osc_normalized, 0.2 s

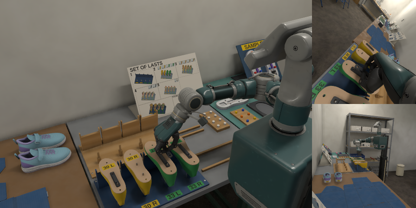R 434 76 156, 5 1 -100, 7 100 2, 3, tips 19 34 106, 19 60 108, 6 45 63, -10 43 57, -22 41 52. Base. Camera -223 546 880, 71 -46 -53, -56 -83 -3

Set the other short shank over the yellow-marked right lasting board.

[0.047, 0.286, -0.014, -0.010, 0.049, -0.022, 0.99, 0.000, 0.000, 0.000, 0.000, 0.000, 0.000, 0.000, 0.000, 0.000, 0.000, 0.000, 0.000, 0.000, 0.000, 0.000, 0.000, 0.000, 0.000]
